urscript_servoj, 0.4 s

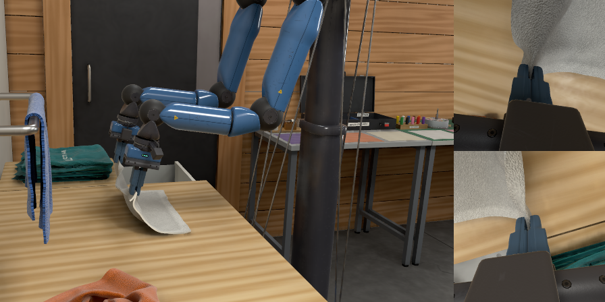R joints -3 9 87 -1 -84 -88, 544 -197 932, 22 0 -98, 98 1 22, 4. L joints -9 10 86 -2 -84 -81, 545 152 931, 22 0 -98, -98 0 -22, 5. Torso joints 837. Base. Camera 768 1541 1384, -32 -92 -23, -95 32 4
servoj([-0.0463, 0.1630, 1.5270, -0.0111, -1.4666, -1.5298]) # right
rq_move(243) # right
servoj([-0.1491, 0.1775, 1.5053, -0.0294, -1.4627, -1.4172]) # left
rq_move(243) # left
set_torso([0.837])
set_base([0.000, 0.000, 0.0000])

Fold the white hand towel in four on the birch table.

servoj([-0.0409, 0.3083, 1.2607, -0.0092, -1.4081, -1.5346]) # right
rq_move(255) # right
servoj([-0.1395, 0.3191, 1.2440, -0.0222, -1.3999, -1.4252]) # left
rq_move(255) # left
